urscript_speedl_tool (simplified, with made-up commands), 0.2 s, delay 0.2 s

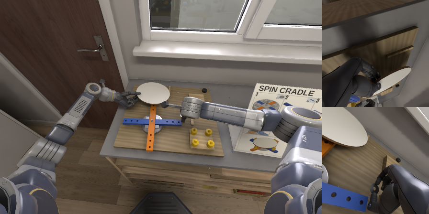R 120 549 400, 1 100 0, 23 0 97, 12, tips 17 27 106, 18 65 108, 6 44 68, -10 42 60, -22 40 55. L -128 514 527, 94 -5 34, -5 -100 -1, 0, tips 15 -40 124, 24 -55 125, 7 -55 125, -10 -43 56, -22 -42 51. Base. Head 0 50. Camera 604, 0 76 65, 100 0 0

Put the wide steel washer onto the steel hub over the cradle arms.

right: speedl(in_tool([0.225, -0.057, -0.030, 0.00, -0.02, -0.71]), a=5)
right: rq_move(227)
right: set_thumb([0.000, 0.000, 0.000])
right: set_index([0.000, 0.000, 0.000])
right: set_middle([0.000, 0.000, 0.000])
right: set_ring([0.000, 0.000, 0.000])
right: set_little([0.000, 0.000, 0.000])
left: speedl(in_tool([0.000, 0.001, -0.002, 0.00, 0.00, 0.00]), a=5)
left: rq_move(255)
left: set_thumb([0.000, 0.000, 0.000])
left: set_index([0.000, 0.000, 0.000])
left: set_middle([0.000, 0.000, 0.000])
left: set_ring([0.000, 0.000, 0.000])
left: set_little([0.000, 0.000, 0.000])
set_base([0.000, 0.000, 0.00])
set_head([0.00, 0.00])
